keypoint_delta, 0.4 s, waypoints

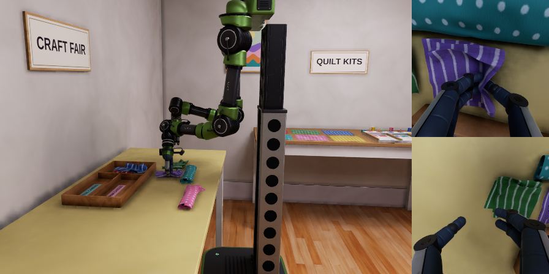R -177 399 2014, 0 100 0, 8 0 -100, 51, tips 0 -35 145, 12 33 146, -12 34 146. L -190 505 1693, 1 99 12, -3 12 -99, 0, tips 0 11 146, 12 -3 147, -12 -3 147. Base. Camera 1326, 0 18 98, 100 -1 0

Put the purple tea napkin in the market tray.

R501499501499501504500501495t500500500i500500500m500500500 L497465512501499500501499500t500482491i500515493m500515493 B500500500
